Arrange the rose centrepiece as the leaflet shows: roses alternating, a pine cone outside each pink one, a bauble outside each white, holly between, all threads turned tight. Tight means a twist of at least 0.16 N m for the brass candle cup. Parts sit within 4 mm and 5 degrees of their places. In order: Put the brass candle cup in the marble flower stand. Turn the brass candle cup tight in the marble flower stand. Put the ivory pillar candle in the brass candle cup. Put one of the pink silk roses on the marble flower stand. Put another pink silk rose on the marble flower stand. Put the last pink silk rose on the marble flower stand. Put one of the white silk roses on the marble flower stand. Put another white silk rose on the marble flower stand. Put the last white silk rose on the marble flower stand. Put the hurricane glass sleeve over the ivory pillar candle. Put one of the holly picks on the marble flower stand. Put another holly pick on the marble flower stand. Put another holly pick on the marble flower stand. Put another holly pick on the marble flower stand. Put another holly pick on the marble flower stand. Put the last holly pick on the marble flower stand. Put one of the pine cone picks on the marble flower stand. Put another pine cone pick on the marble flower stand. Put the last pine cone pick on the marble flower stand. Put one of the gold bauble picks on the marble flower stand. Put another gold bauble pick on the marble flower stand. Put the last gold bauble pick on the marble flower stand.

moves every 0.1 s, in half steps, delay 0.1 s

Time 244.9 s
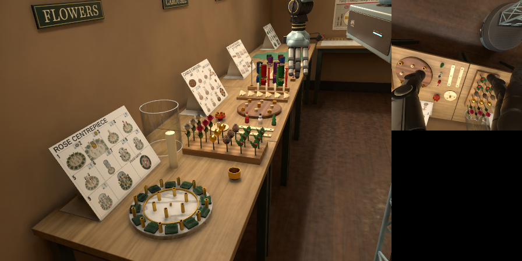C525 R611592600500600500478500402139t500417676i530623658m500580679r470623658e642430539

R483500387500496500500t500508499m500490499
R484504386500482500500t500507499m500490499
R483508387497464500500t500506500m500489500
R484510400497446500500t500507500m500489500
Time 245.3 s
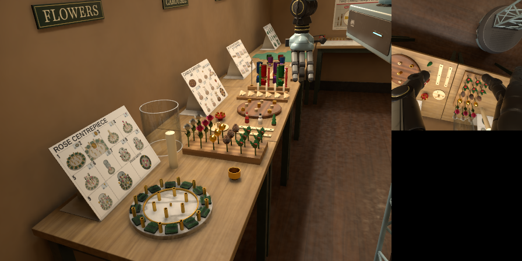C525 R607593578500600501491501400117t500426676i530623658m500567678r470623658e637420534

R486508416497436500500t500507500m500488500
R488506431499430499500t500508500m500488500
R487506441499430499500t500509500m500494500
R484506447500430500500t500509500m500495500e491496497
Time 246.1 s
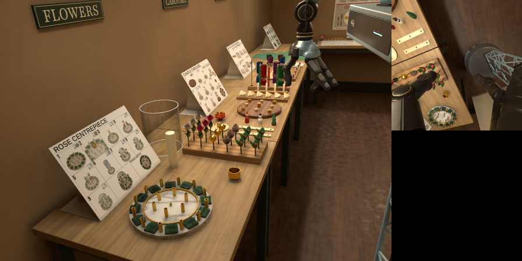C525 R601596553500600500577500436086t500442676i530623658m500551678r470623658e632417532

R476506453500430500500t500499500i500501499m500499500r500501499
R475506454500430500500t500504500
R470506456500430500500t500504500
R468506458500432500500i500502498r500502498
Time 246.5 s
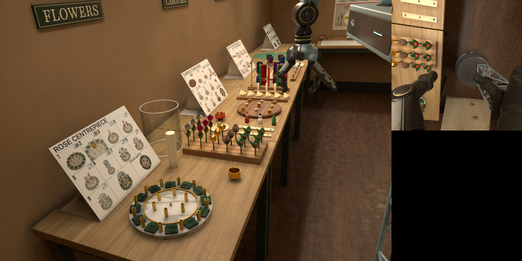C525 R596597544500600500598500480082t500444676i530623659m500549678r470623659e625416532

R468506459499432499500
R466506460499432499500
R465506461500430500500i500503497r500503497
R461506463500430500500e463506501
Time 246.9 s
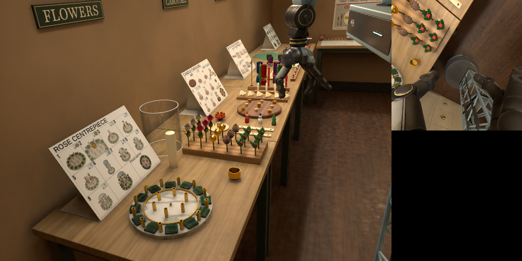C525 R590598537500600500597500522080t500447676i530622659m500550678r470622659e619417532

R459506464500432500500
R458506466500432500500
R458506469500430500500
R457506470500430500500e442504495
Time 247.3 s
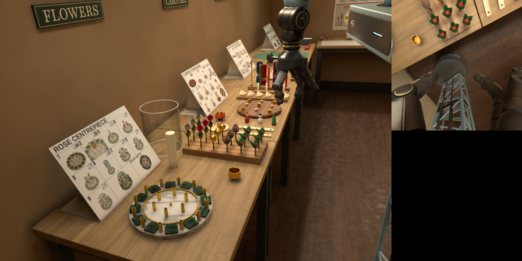C525 R582599530500600500575500566080t500447676i530622659m500550678r470622659e611418532

R455506472500432500500e439504492
R454506473500432500500e433502486
R453506477499430499500e424500481
R451506479499430499500e419498475
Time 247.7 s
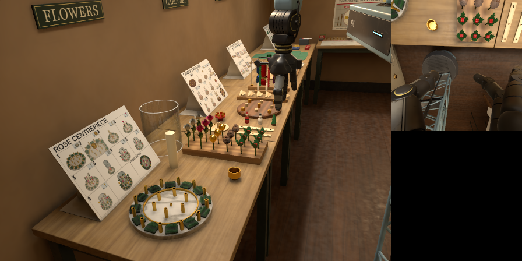C525 R573601524500600501535500594080t500447676i530622659m500550678r470622659e599418531

R450504480500432500500e416498470
R450504480500432500500e411498463
R449504482500430500500e411498457
R449506482500430500500e411500455
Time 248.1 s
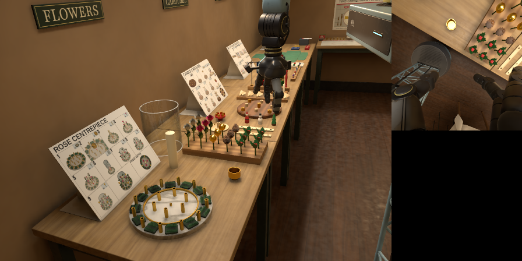C525 R562602520500600500480500598080t500447676i530622659m500550678r470622659e577418523

R451506482500432500500e415502453
R451506482500432500500e421504453
R450506483500430500500e426506453
R447508483500430500500
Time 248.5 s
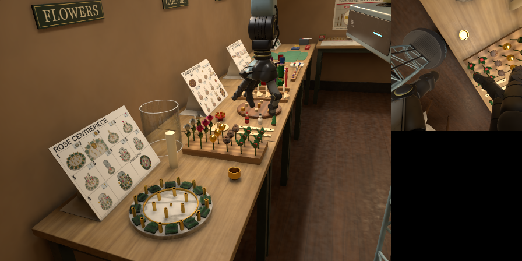C525 R553603517500600500441500581080t500447676i530622659m500550678r470622659e565418516

R444508480500430500500
R434512476500432500500
R423514474501434499500
R421518473501446499500
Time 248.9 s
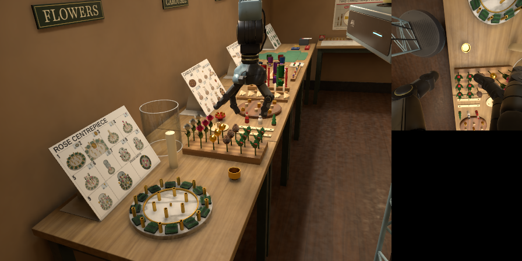C525 R539606512500600499408500539080t500447676i530622659m500550678r470622659e547421503

R431520477500464500500
R454520484501482501500
R474516492
R490512496
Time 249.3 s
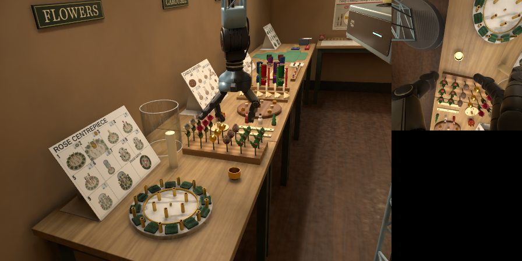C525 R529609508500600500402500522080t500447676i530622659m500550678r470622659e538425496

R494508497500500500500
hold
hold
R500500500
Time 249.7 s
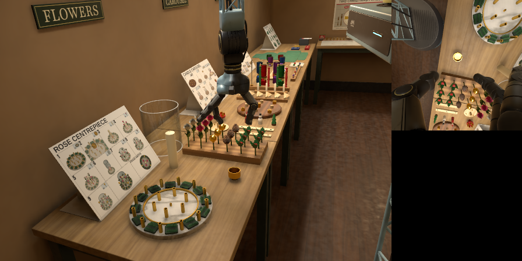C525 R528611508500600500402500522080t500447676i530622659m500550678r470622659e537426496

R500504500
R500512500e501512501
R500526500e501526501
R500538500e501538501
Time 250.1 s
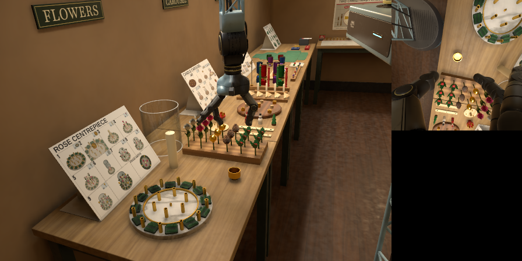C525 R528613508500600500402500522080t500447676i530622659m500550678r470622659e537429496

R500548500e500548506
R501556501e499554510
R501550501e500548506
R500542500e501542501
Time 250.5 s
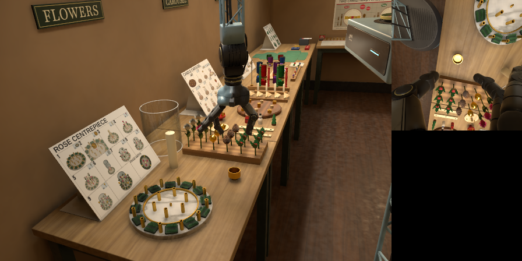C525 R528623508500600500402500522080t500447676i530622659m500550678r470622659e536437497

R500540500e503540500
R501544499e501544501
R500546500e501546501
R500546500e500546500
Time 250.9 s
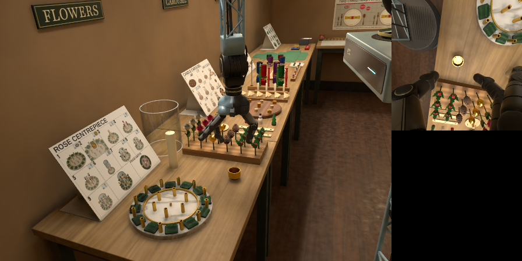C525 R528632508500600500402500522080t500447676i530622659m500550678r470622659e537448497

R500544500e500546500
R500542500e500544500
R500542500e500542500
R500544500e500544500
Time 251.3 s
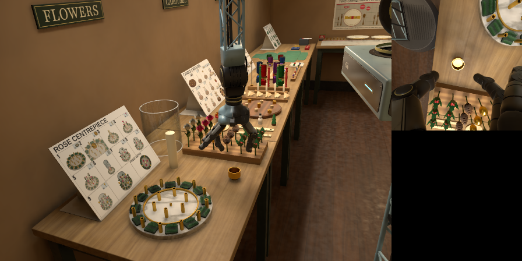C525 R528640508500600500402500522080t500447676i530622659m500550678r470622659e537455497

R500544500e500544500
R500542500e501542499
R500538500e501540496
R501532499e501534490
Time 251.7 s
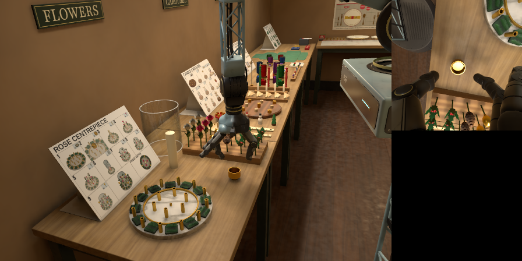C525 R528650508500600500402500522080t500447676i530622659m500550678r470622659e537465497

R500520500e500522492
R500508500e501510496
Re500502500
hold
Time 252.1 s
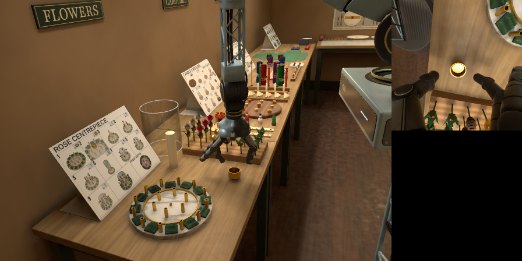C525 R528652508500600500402500522080t500447676i530622659m500550678r470622659e537468496

R500502500
hold
Ri500503498m500499501r500502498
R499508501t500504500m500496501
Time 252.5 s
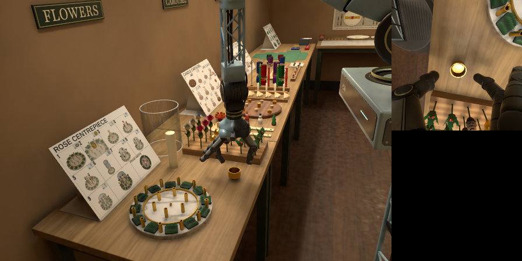C525 R528652508500600500402500522080t500447676i530623659m500550678r470622659e537468496

R495518506t500507500m500495500
R495532506t500510500m500495500r500503497
R496544504t500505500m500495500
R499546501t500505500m500495500
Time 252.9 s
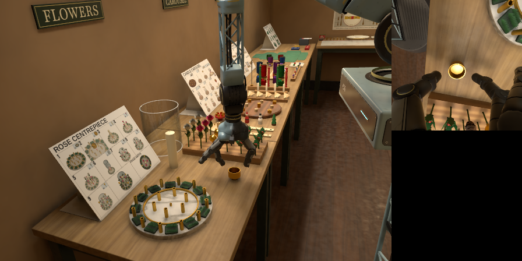C525 R527658509500600500402500522067t500454676i530624657m500545678r470621660e535474499

R500540500t500504499i500499501m500493499r500503497
R497526500t500501500i500501500m500499500r500504496
R501514499t500502500m500498500
R500504500m500501500r500503497
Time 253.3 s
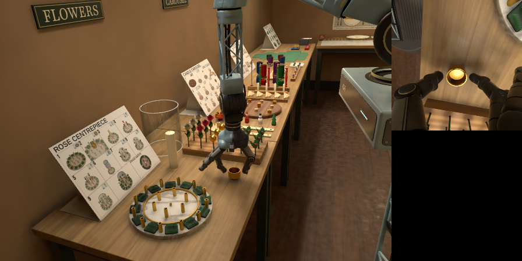C525 R527664509500600500402500522061t500456676i530625656m500540678r470620661e535479503

Rt500501500i500499501
hold
Rr500503497
Rr500503497
Rt500503500m500498500r500506494
Rt500505500m500495500r500507494
Rt500505500
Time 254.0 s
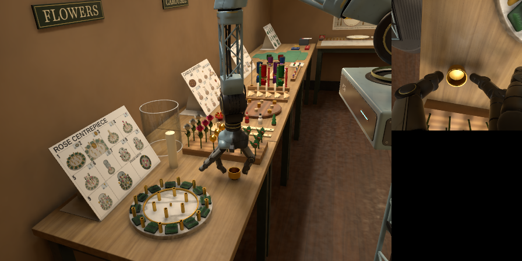C525 R527664509500600500402500522059t500458676i530624657m500540678r470618663e535479503

Rt500505500m500495500
Rt500505500m500495500
Rt500505500m500495500
Rt500505500m500495500
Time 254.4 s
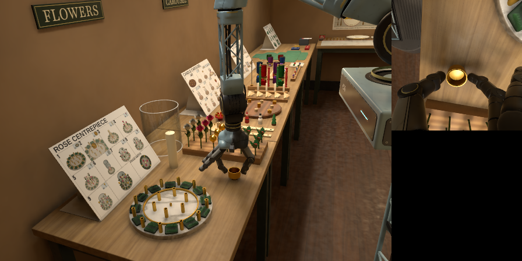C525 R527664509500600500402500522048t500463676i530624657m500534678r470624658e535479503

Rt500501500m500499500
Rt500504499i500498502m500494499r500498501
Rt500505498i500494505m500492498r500494505
R500498500t500506498i500491508m500491498r500491507
R500486500i500491507r500494505
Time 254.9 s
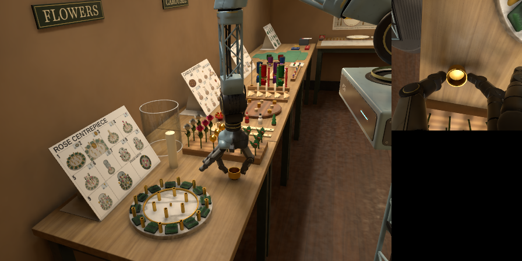C525 R527664509500600500402500522045t500465676i530621660m500533678r470618663e535479503

R496472496500498500500i500492506r500497503
R481458485500490500500t500505499i500493505r500499500
R464454474500476500500i500493505
R449460463500454500500i500494504r500496502e467468422
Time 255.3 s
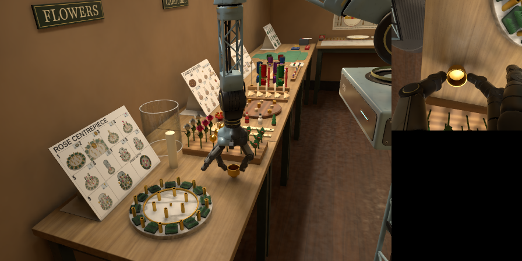C525 R526660508500600500402500519045t500465676i530613667m500533678r470611668e535475499

R448472462500438500500r500493504e467478425
R454480465500430500500r500492505
R460484470500430500500i500498501r500493504
R462484473500430500500r500495503
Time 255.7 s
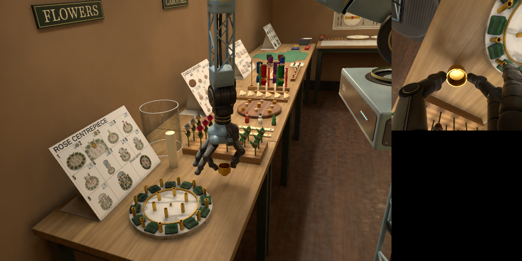C525 R515653500500600500403500475045t500465676i530607671m500533678r470604672e528469484

R462486473500430500500
R462486473500430500500i500498501r500498501
R462488473500430500500
R462488473500432500500
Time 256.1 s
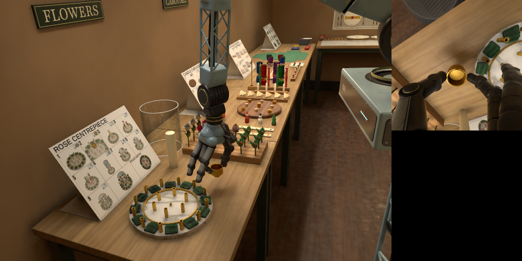C525 R508651495500600499423500436045t500465676i530605672m500533678r470601674e527468479

R462488473500432500500i500498501
R464488471500430500500
R464488471501430501500e492494473
R461488471501430501500i500498501
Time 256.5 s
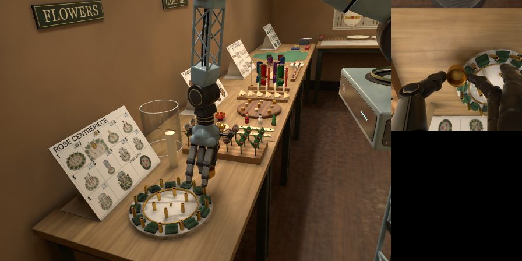C525 R500648489500600499468500405045t500465676i530603673m500533678r470600674e525467473

R461488471500432500500
R462490473500430500500
R462490473500430500500
R462490470500430500500
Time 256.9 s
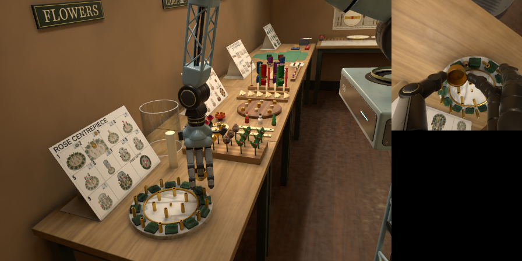C525 R493646484500600500511500401045t500465676i530601673m500533678r470600674e524466470

R462490470500432500500
R462492473500432500500
R464494474500432500500e496504499
R461494471499430501500e496506499
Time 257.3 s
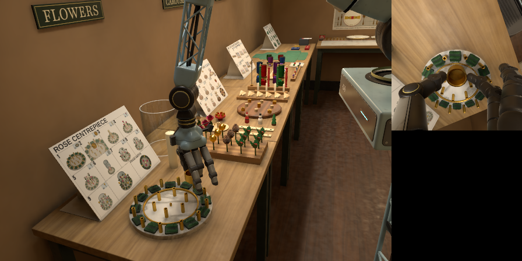C525 R486645478500600500556500417045t500465676i530601673m500533678r470600674e524466469

R461494471499430501500e496508502
R460496470500430500500e498512511
R458502469501432501500e498520528
R451512462500434500500e496534543
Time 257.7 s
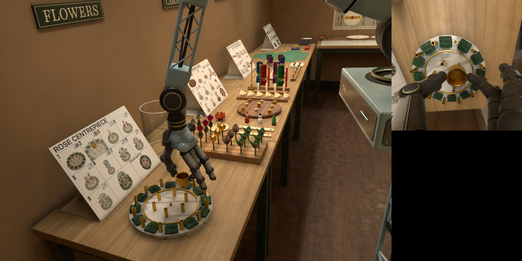C525 R478644472500600500589500454045t500465676i530601673m500533678r470600674e523468470

R448522462499442501500e490548546
R458536472499462501500e482552527
R477542484500482503500e480544509
R493534493e483532498
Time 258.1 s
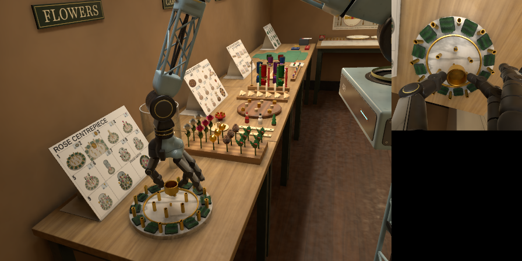C525 R468648466501600500600499492044t500465676i530601673m500533678r470600674e521476477

R499520499e489518498
R503510500e494510497
R501506499e496506499
Re499504499
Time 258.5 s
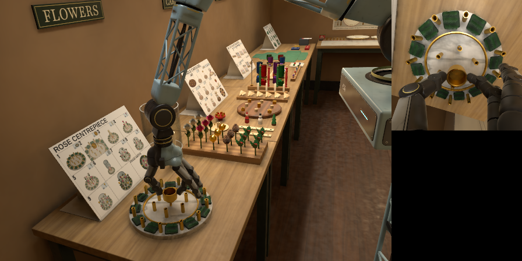C525 R467654465500600500600500495045t500465676i530601673m500533678r470600674e518481477

R500498500500500500500
hold
hold
R500500500
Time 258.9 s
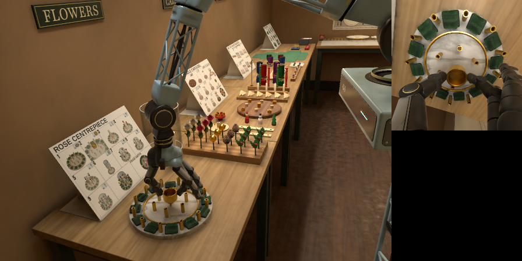C525 R467654465500600500600500495045t500465676i530601673m500533678r470600674e518481477

hold
hold
R500502503
R499506504
R497510506
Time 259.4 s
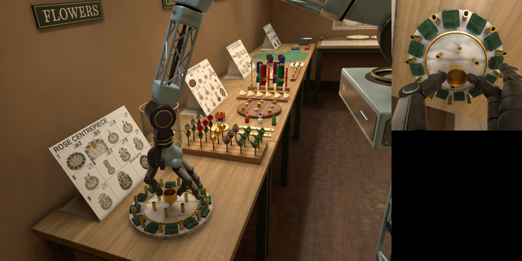C525 R467654465500600500600500495045t500465676i530601673m500533678r470600674e518482478

R496512507
R497512506
R500512503
R500510500
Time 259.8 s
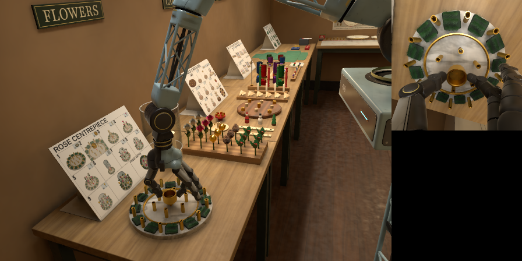C525 R467657466500600500600500495045t500465676i530601673m500533678r470600674e517484478

R500506500
R501504499
hold
R501504499
hold
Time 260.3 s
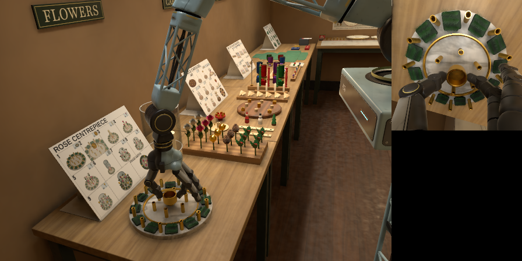C525 R467658466500600500600500495044t500465676i530601673m500533678r470600674e517485478

hold
R501504499500526500500i500498501m500491498
R503504497500556500500t500506499i500497501m500490497r500498501
R504504498500586500500i500496501r500497501e485494455
R506504497499602499500i500496502m500490498r500496502
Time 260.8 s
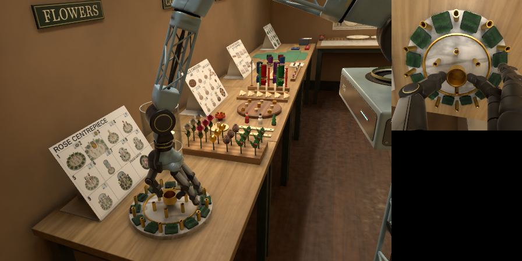C525 R467658466500600500593500462044t500465676i530598675m500532677r470599675e516484474

R504504496499612499500
R504504496500616500500e481496441
R504504496500616500500
R504502496500614500500
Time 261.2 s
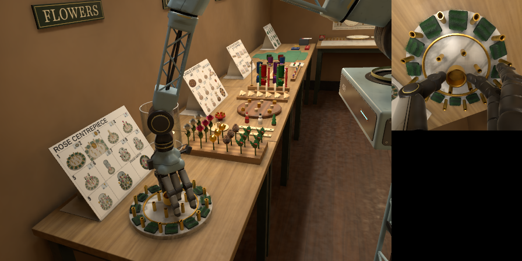C525 R467658466499600500539500408044t500464676i530596676m500531677r470596676e513482464

R504502496499614499500i500498500m500493499r500498500
R501502496499616499500
R500502494501616499500e485504440
R500502494501614499500
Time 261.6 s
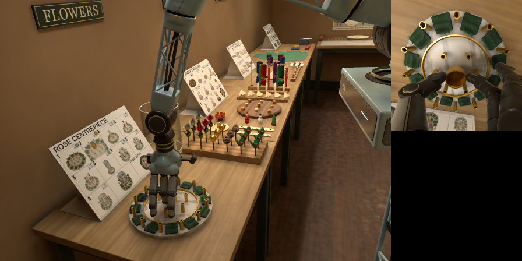C525 R467658465500600499470499405043t500464676i530594676m500531677r470594676e511482457

R498500496500614500500e487506438
R498500496500614500500m500493498
R497500497500614500500
R497500497500612500500m500492498
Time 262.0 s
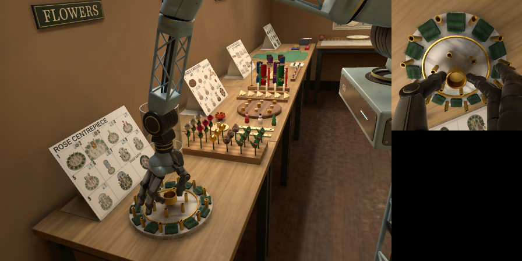C525 R467658464500600500411500455042t500466676i530594676m500531678r470594676e509483445

R497500500500612500500
R499500501500612500500
R499500501500614500500
R499500501500614500500e492522432
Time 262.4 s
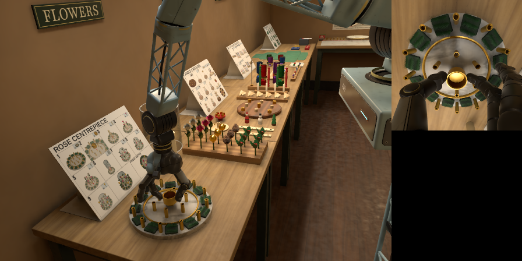C525 R466659464499600500405500532042t500467676i530594676m500532678r470594676e507485435

R500500503500612500500
R501500501501608499500
R503500503500604500500
R504500501500600500500t500503499
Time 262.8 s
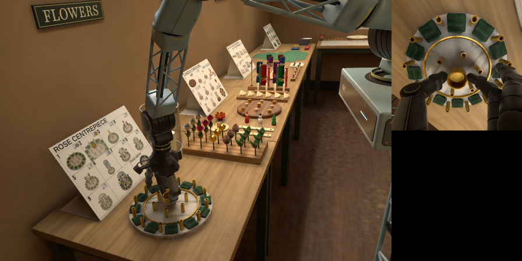C525 R465659465500600500456500590042t500467676i530594676m500533678r470594676e506489422

R506502503500598500500
R507502501499598499500e497530448
R506502500499598499500m500489497
R506502500500596500500e499534449
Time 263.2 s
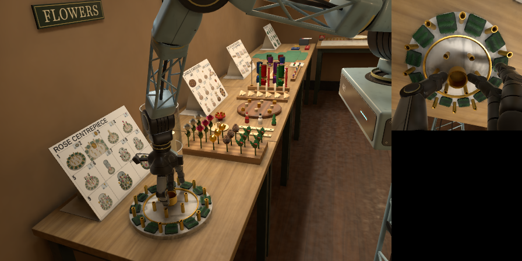C525 R465659466500600500532500595043t500467675i530594676m500534678r470594676e505496410

R506500500500594500500e500534450
R507502498500592500500
R506502497499592499500
R506500497499590499500e502520472
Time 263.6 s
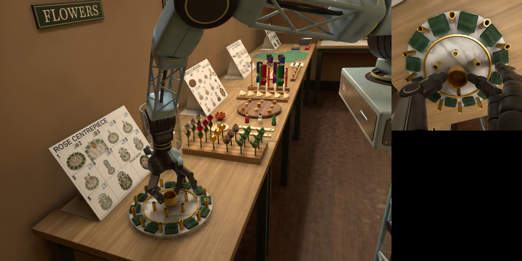C525 R466659466499600500578500562043t500467675i530594676m500533678r470594676e505500404

R506500497500590500500
R507500496501590499500
R505500494500586500500e502518477
R505502494499578499500e502518477
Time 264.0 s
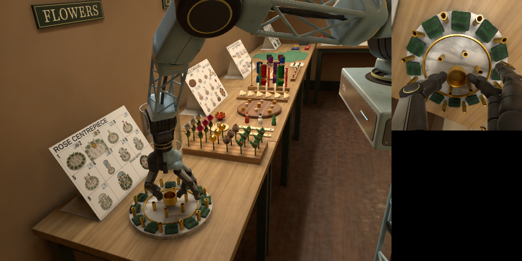C525 R466659467500600500600500503043t500466676i530594676m500533678r470594676e505504399

R503502494499554499500
R503500494499526499500
R503500497500508500500
hold
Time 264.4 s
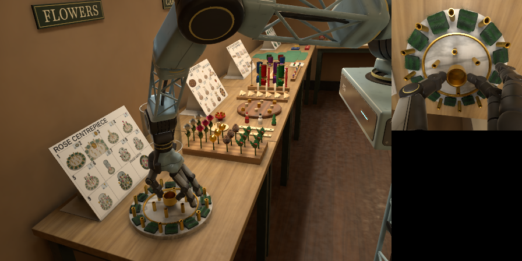C525 R467659466500600500595500470043t500465676i530594676m500532677r470594676e506506396

hold
R503500500m500493498
Rt500502500m500497500
Rt500499500m500501500
hold
Rt500499500m500501500
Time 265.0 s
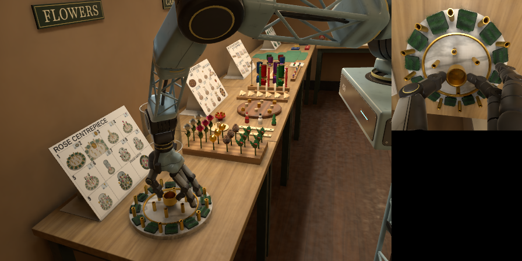C525 R467659466500600500595500470046t500464676i530594676m500533678r470594676e506506396

R500500500500494500500t500499500m500501500
R500500500500472500500t500498500i500504498m500503500r500504498
R500500500500446500500t500497500
R499500501501424499500e496456557
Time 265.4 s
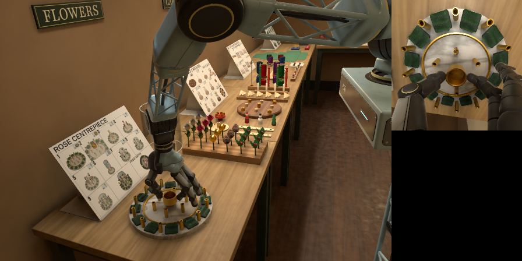C525 R467659466500600500599500488050t500462676i530596675m500535678r470596675e506505397

R497500500500412500500e495442581
R496498502500406500500i500511494m500501500r500511494
R499498499499406499500i500515492r500515492
R497498494500406500500i500520488r500520488
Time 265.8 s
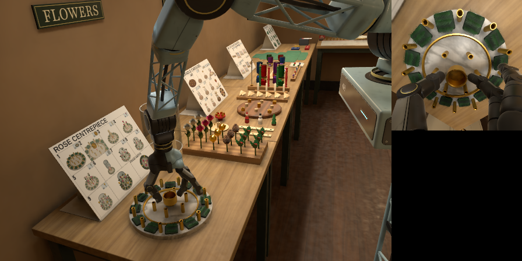C525 R466659466500600500587500550052t500460676i530606670m500536678r470606670e505496410

R497500497500404500500i500513492r500513492
R497500500500402500500i500511492r500511492
R499500499500400500500i500507495r500507495
R498498496500398500500i500505496r500505496
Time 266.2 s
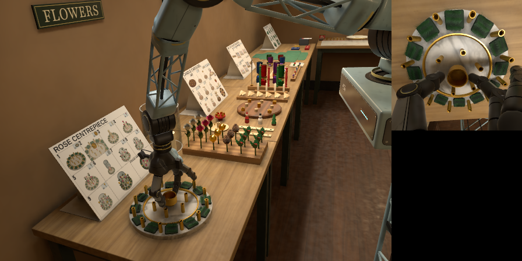C525 R466659465500600500544500590053t500460676i530620661m500537678r470620661e505492417

R501498496499396499500
R501500496499394499500i500501499r500501499
R501500496500392500500
R503500497500390500500
